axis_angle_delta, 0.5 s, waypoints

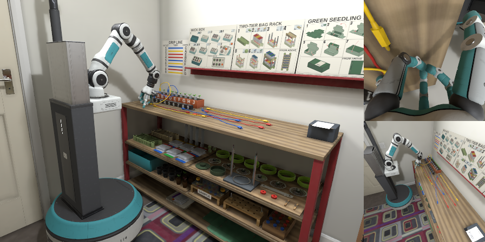R 515 129 804, -22 28 -94, -51 79 35, 0, tips 0 -6 133, 102 -33 137, 7 5 134, -6 5 135, -106 -35 135. Base. Camera -622 -1312 1173, 71 65 -27, 68 -74 2

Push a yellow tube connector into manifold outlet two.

position: -1.7 -0.1 -0.2; thumb: 0.0 0.8 -0.6; index: 0.0 0.0 0.0; middle: -0.6 -0.6 -0.7; ring: 0.7 -0.7 -0.7; little: 0.0 0.0 0.0
base: 0.0 0.0 0.0
